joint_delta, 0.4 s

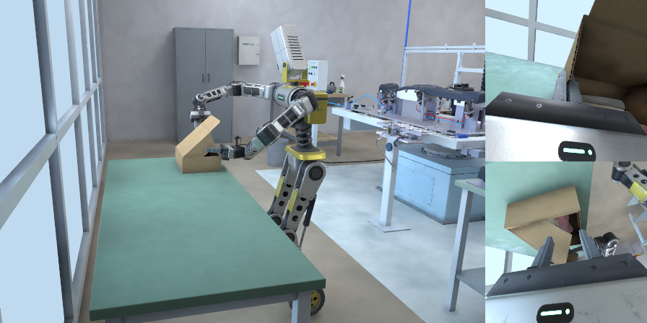R joints 94 48 -105 81 -48 63 -74, 509 -169 154, -2 63 -78, -100 -4 0, 50. L joints 62 31 -112 103 -43 -93 116, 519 118 116, 99 5 13, 5 -100 0, 3. Torso joints 455. Base. Camera 805 2171 580, -21 -95 -25, -98 22 2

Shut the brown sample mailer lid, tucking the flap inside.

R603476473523412556599500 L500500500501503502500502 B500500500
